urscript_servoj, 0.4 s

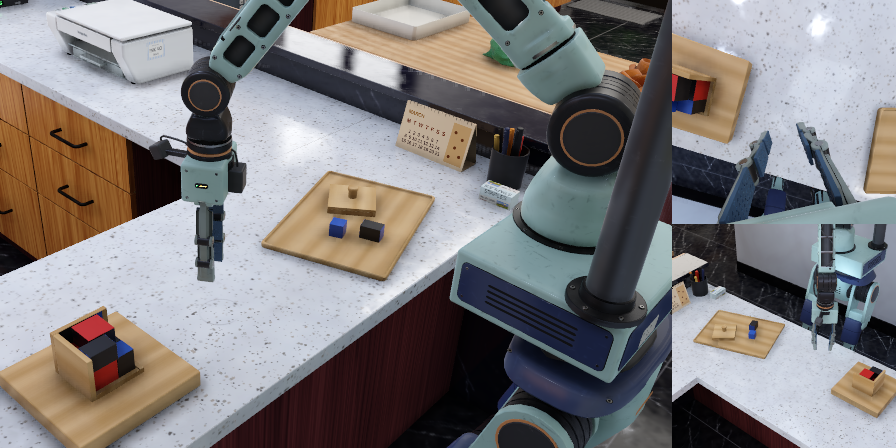R joints -19 45 12 101 -15 36 4, 477 237 125, 1 0 -100, 57 -82 0, 46. Torso joints 412. Base. Camera -278 881 793, 53 -67 -52, -75 -65 7
servoj([-0.3243, 0.7791, 0.2132, 1.7626, -0.2568, 0.6198, 0.0749])
rq_move(170)
set_torso([0.412])
set_base([0.000, 0.000, 0.0000])

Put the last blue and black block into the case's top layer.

servoj([-0.1116, 0.7396, 0.2812, 1.8978, -0.3576, 0.5453, -0.2779])
